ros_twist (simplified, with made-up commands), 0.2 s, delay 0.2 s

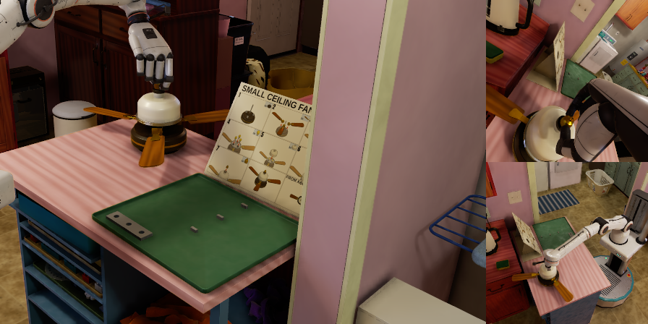R 737 -163 188, 0 0 -100, -55 -84 0, 10, tips 24 44 155, 25 87 157, 9 64 89, -14 60 80, -31 60 73. Base. Camera -763 -1047 765, 84 33 -42, 39 -92 6

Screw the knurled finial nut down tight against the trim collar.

twist: {linear: {x: 0.001, y: -0.004, z: 0.000}, angular: {x: -0.01, y: 0.00, z: 0.19}}
gripper: {position: 0.013}
thumb: {thumb_x: -0.001, thumb_y: -0.013, thumb_z: 0.001}
index: {index_x: 0.000, index_y: 0.010, index_z: 0.001}
middle: {middle_x: 0.000, middle_y: 0.000, middle_z: 0.000}
ring: {ring_x: 0.000, ring_y: 0.000, ring_z: 0.000}
little: {little_x: 0.000, little_y: 0.000, little_z: 0.000}
cmd_vel: {linear: {x: 0.000, y: 0.000}, angular: {z: 0.00}}
